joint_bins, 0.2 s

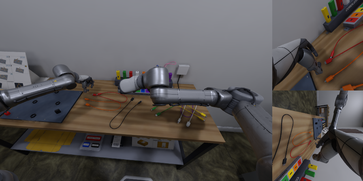R joints 66 39 -65 130 41 -53 -16, 550 96 186, 69 25 -67, -34 94 0, 15, tips 15 29 134, 17 72 135, 7 47 81, -11 43 72. L joints 44 75 -53 106 60 -49 35, 673 399 56, 0 0 -100, -97 24 0, 13, tips 16 -30 122, 18 -71 124, 7 -47 80, -11 -43 72. Torso joints 652. Base. Head 4 42. Camera 139 8 557, 74 5 -68, 7 -100 0

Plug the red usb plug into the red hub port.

128 128 128 128 128 128 128 38 128 128 128 128 128 128 128 128 128 128 128 128 124 124 127 129 119 128 135 31 128 128 128 128 128 128 128 128 128 128 128 128 128 128 128 128 128 128
